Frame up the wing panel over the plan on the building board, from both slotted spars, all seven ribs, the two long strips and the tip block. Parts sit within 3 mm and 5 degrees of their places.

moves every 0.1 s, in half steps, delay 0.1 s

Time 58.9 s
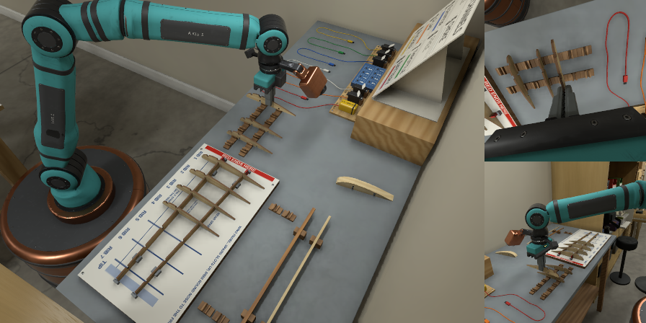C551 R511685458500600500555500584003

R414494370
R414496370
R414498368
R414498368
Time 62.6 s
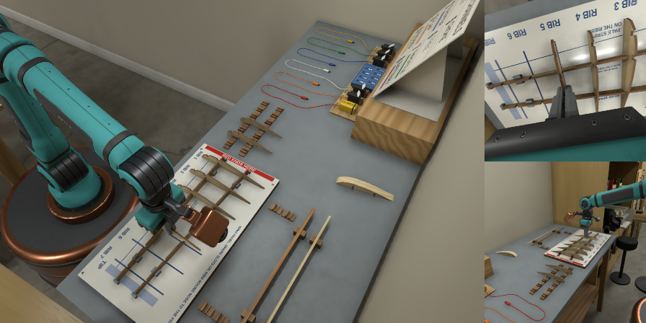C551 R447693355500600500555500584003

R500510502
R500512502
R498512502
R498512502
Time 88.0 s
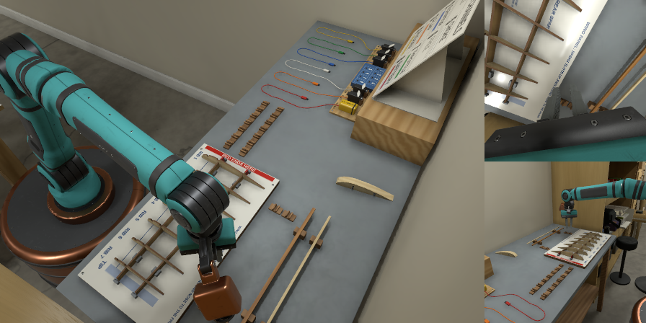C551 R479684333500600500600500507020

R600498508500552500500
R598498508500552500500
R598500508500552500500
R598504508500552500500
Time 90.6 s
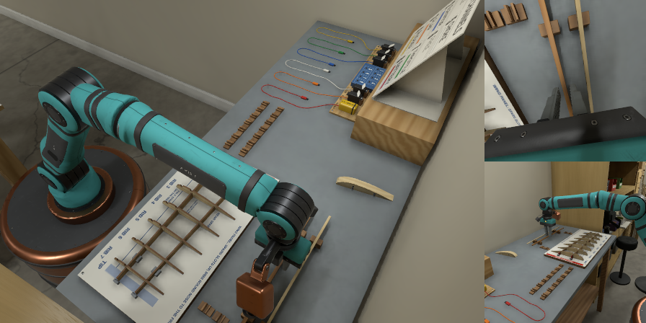C551 R513698335500600500584500445020

hold
hold
hold
R498498502
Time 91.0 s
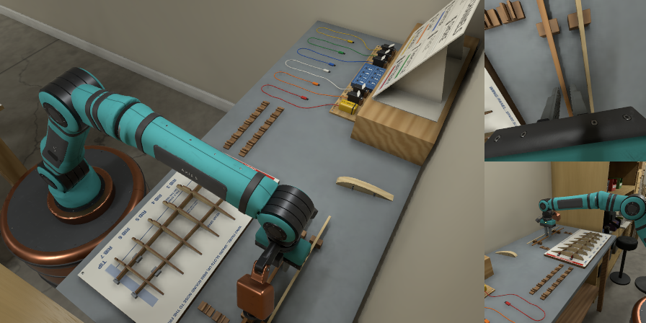C551 R514700335500600500584500445020

hold
hold
R498496502500500500480
hold
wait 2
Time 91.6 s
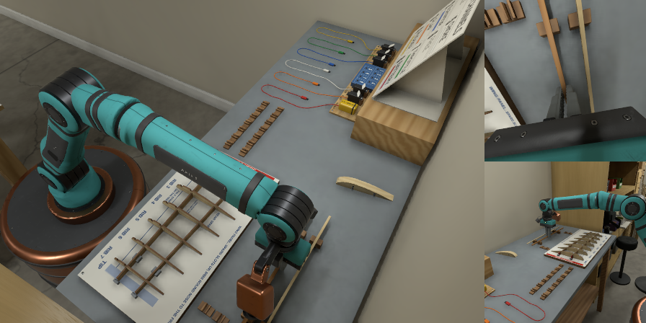C551 R513700335500600500584500445007

hold
R498486502
R498472502
R490446508
R479426515
R451422534
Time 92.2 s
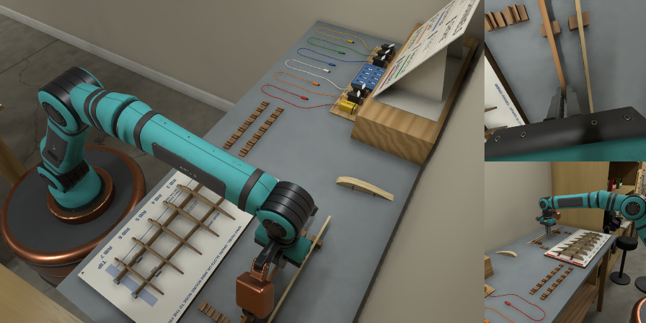C551 R513696335500600500584500445007

R424430553
R399450569
R387470579502500500500
R382484581502500500500
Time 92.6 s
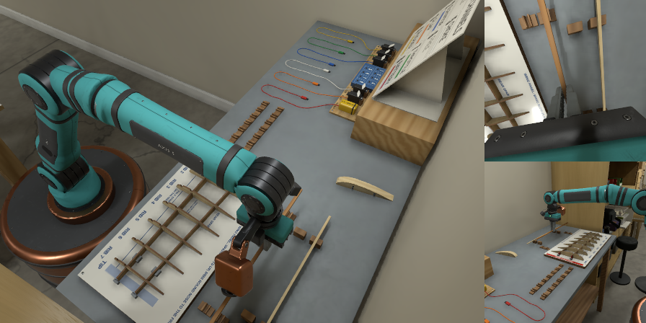C551 R502686342500600500584500445007

R380494583
R378496584
R378496584502500500500
R378496584
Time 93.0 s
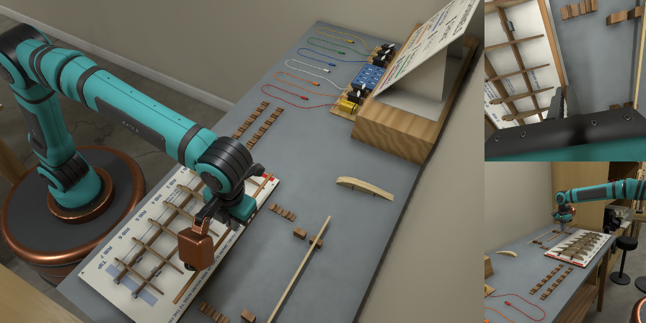C551 R484685355501600501583500445007

R378498584
R378500584
R380506583500500500500
R393516575
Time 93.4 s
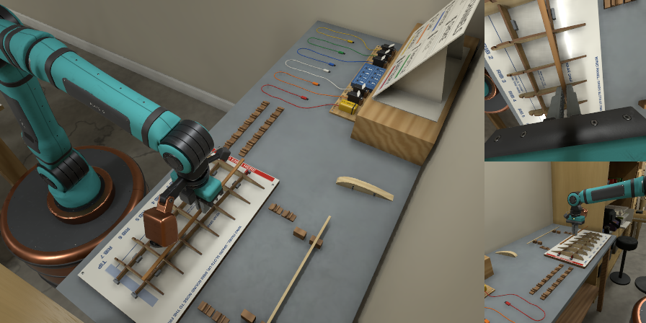C551 R465685367501600501583500445007

R411528562
R440534541
R467532524502500500500
R486524511
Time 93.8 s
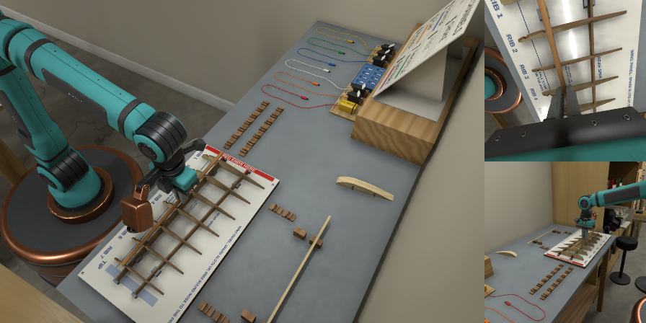C551 R451690376501600501583500445007

R494514504
hold
hold
hold
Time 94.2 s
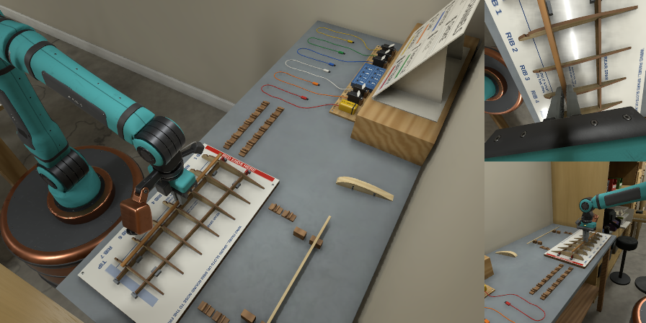C551 R451692376501600502583500445007

hold
R498502502
R498506502
R498512502
R498514500
R498514500
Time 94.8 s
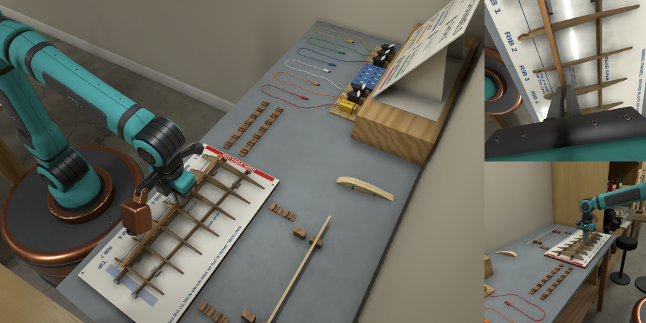C551 R451693376501600502583500445007

R498512500
R500510502
hold
hold
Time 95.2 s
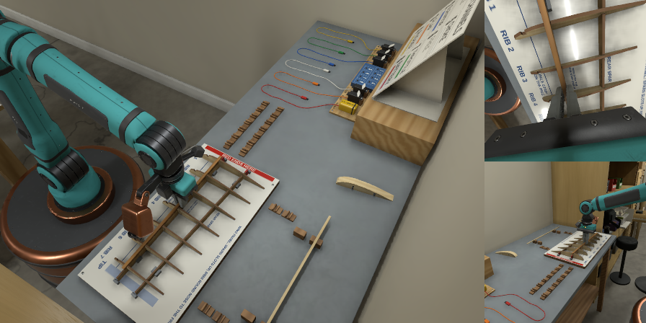C551 R451696376501600502583500445007

hold
hold
R498498502
hold
hold
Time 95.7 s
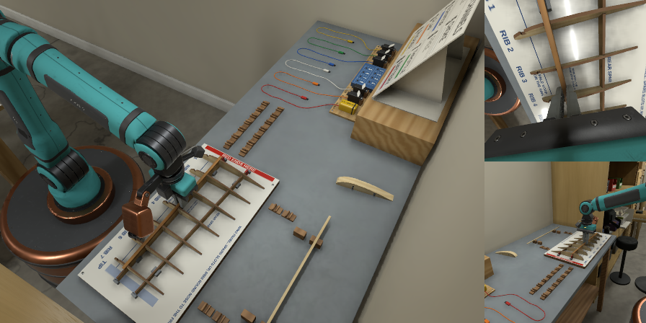C551 R451696376501600502583500445007

hold
R498498502500500500514
R500498502500500500513
hold
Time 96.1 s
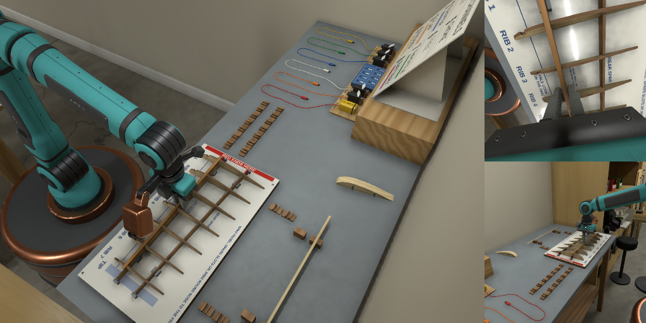C551 R451696376501600502583500445020

hold
R498492500
R498478500
R504460496
R527442483498500500500
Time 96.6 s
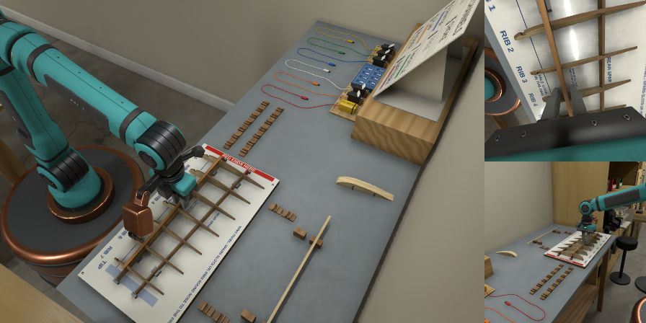C551 R451694376501600502583500445020

R554434464
R586446444
R607464427
R620482419
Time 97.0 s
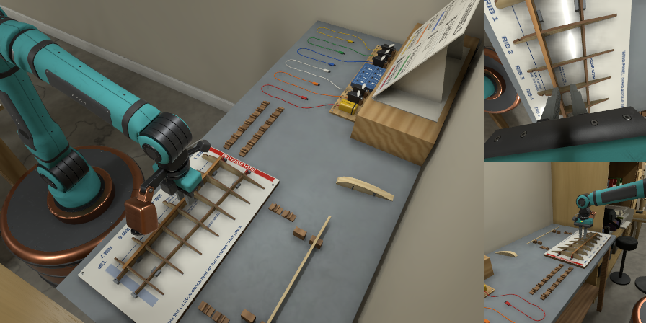C551 R459686371501600501583500445020

R626492414
R628496414498500500500
R628498414
R628500414
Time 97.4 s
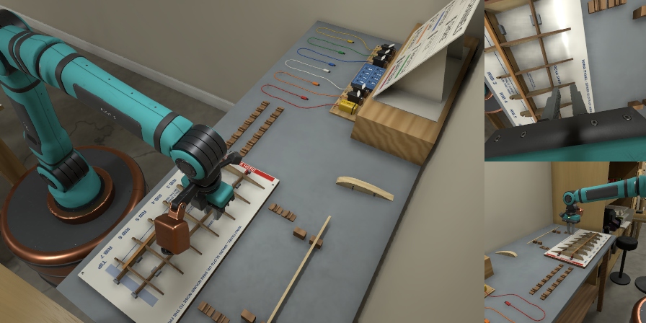C551 R476684359501600501583500445020

R628500414
R628500414
R628500414498500500500
R628504416
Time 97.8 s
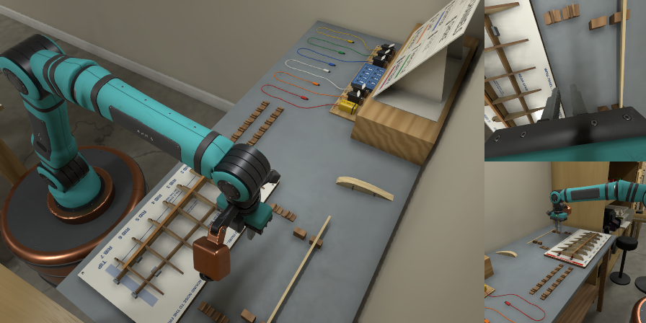C551 R499684345500600501583500445020

R622514418
R607532429
R585546442
R556550463
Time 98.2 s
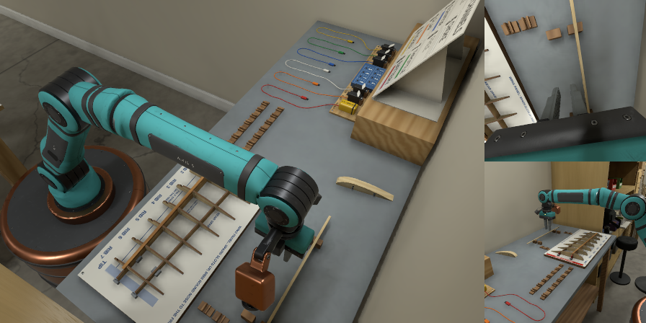C551 R517687332500600500583500445020

R529542483
R510528494
R502514500
hold
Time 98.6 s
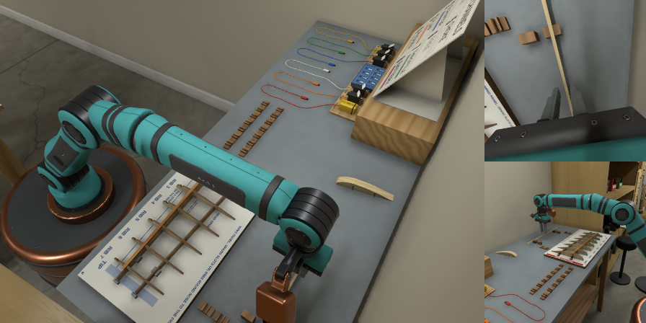C551 R523693329500600500583500445020

hold
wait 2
R498498502
R498502502
R498506502
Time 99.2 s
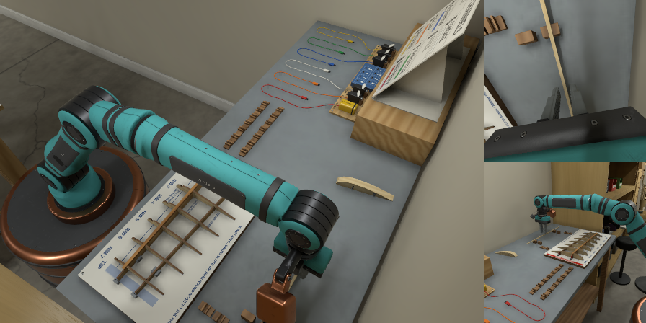C551 R523695329500600500583500445020

R498508502
R498508502
R498508502
R498510502
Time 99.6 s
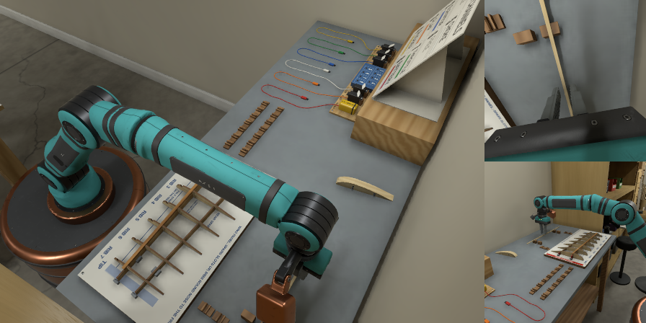C551 R523696329500600500583500445020

R498510502
R500510502
R500510502
R500510502
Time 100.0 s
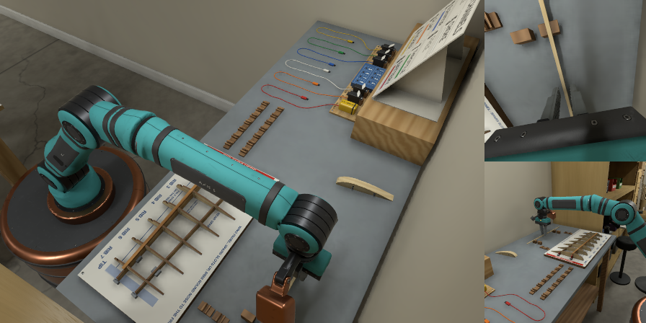C551 R523698329500600500583500445020

hold
R498502502
hold
hold
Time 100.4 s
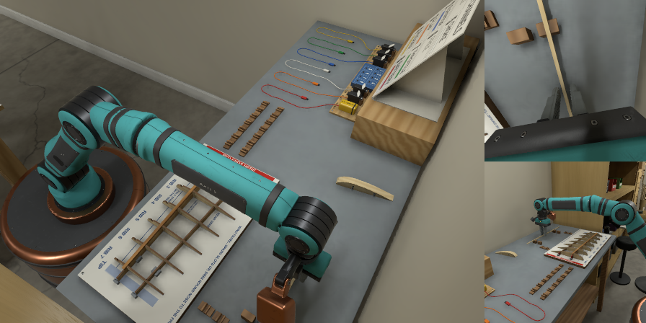C551 R523700329500600500583500445020

R498496502500500500480
hold
hold
hold
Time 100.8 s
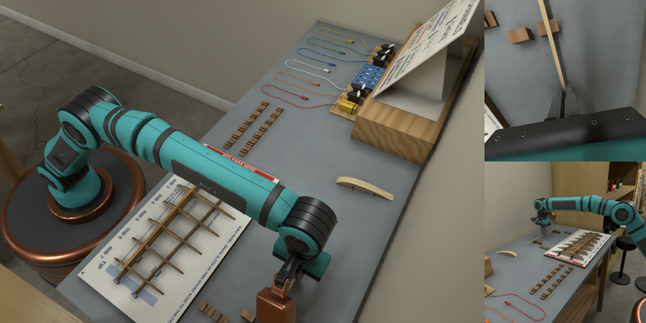C551 R523700329500600500583500445005

R498494502
R498480502
R496462504
R483434513
R463420528
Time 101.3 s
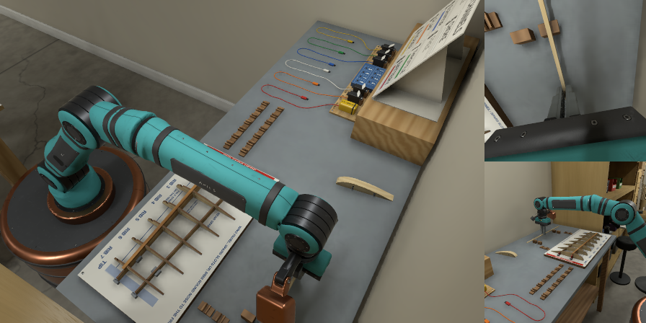C551 R523697329500600500583500445005

R432422549
R403438566
R383462579500498500500
R374478586
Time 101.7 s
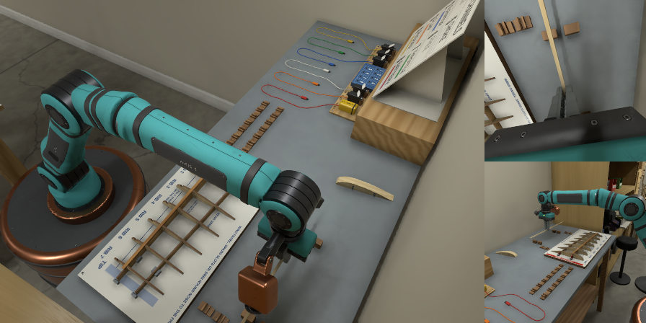C551 R513687335500600500583500445005

R372490588
R370494590
R368496590502498500500
R368496590
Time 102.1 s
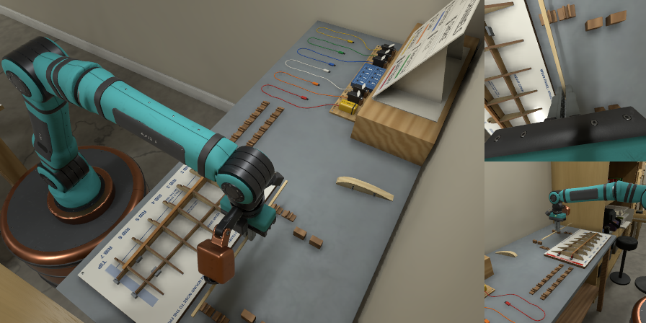C551 R491685350501600500584500446005

R368496590
R370498590
R370498590500498500500
R370498590
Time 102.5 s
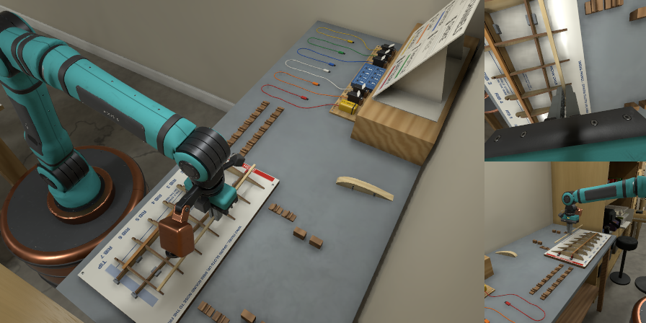C551 R473685361501600501584499446005

R370500590
R374508586
R387524577502498502500
R407538562
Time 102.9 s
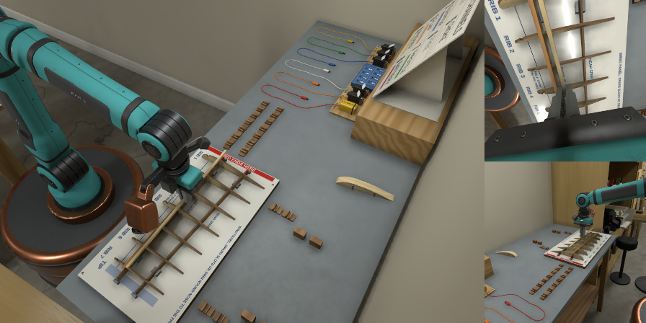C551 R453686375501600501585499447005

R438542543
R465538524
R486526511500500500500
R496516504
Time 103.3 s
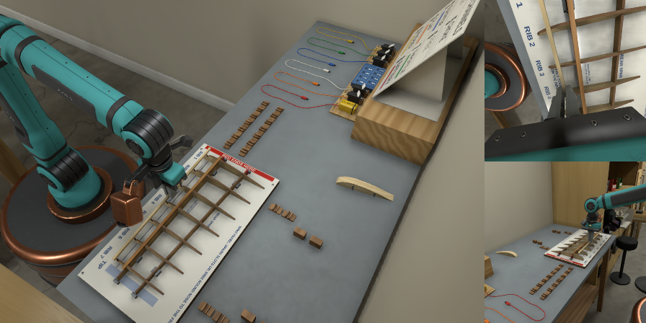C551 R444693381501600502585500447005

R498506502
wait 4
R498498500
R498502500
R498508500
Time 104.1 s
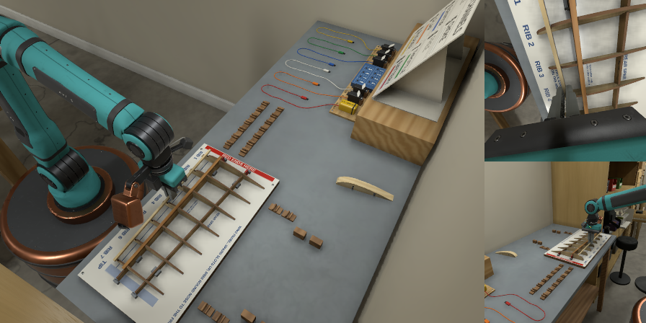C551 R444694381501600502585500447005

R498512500
R498514500
R498512500
R498512502
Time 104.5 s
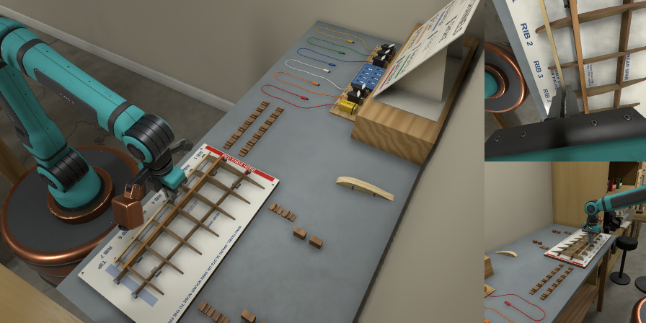C551 R444696381501600502585500447005

hold
hold
hold
hold
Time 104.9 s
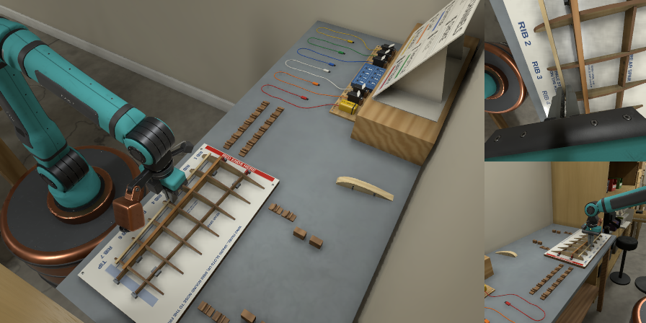C551 R444697381501600502585500447005

R498500502500500500521
hold
hold
hold
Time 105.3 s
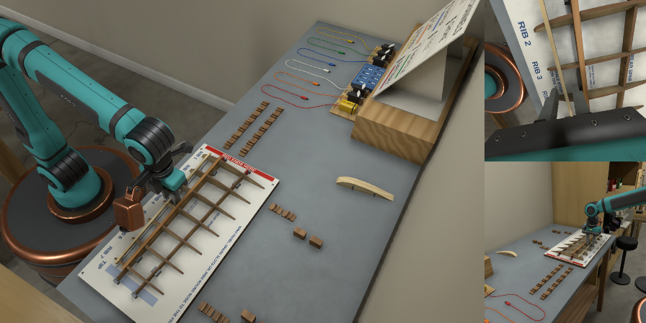C551 R443697381501600502585500447026

R498496500
R498484500
R500464500
R520446503498494498500
R550432504494484498500
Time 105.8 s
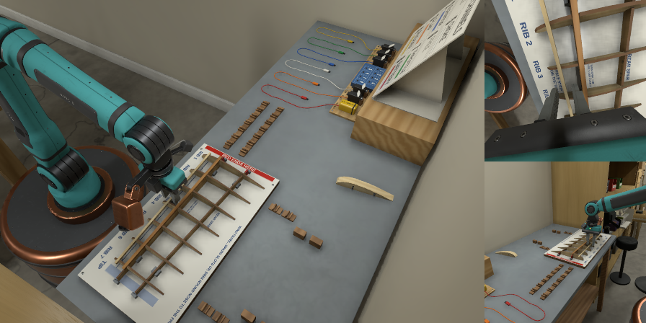C551 R444694381501600502585500448026

R584440506490470496500
R610456505486460495500
R627474508484454495500
R634486508482452493500
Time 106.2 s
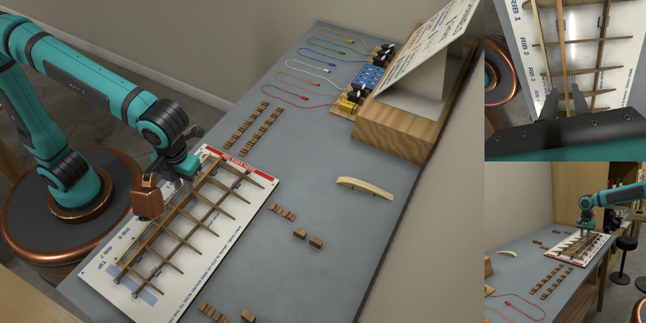C551 R458686382503600496593495464026

R639494510482450493500
R639496510482450493500
R639498510482450493500
R639498510480450493500
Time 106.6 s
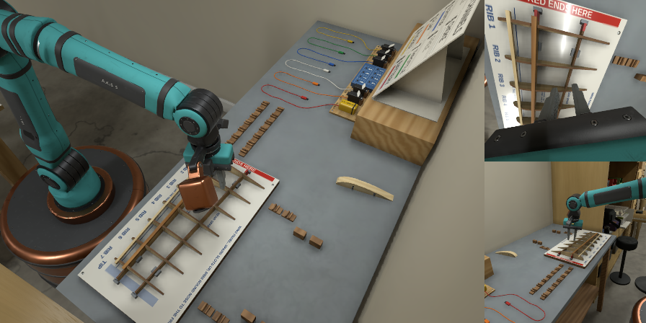C551 R480685383508599488599491490026

R641498510482450493500
R640496508482450491500
R641496510482450491500
R638496508482448491500
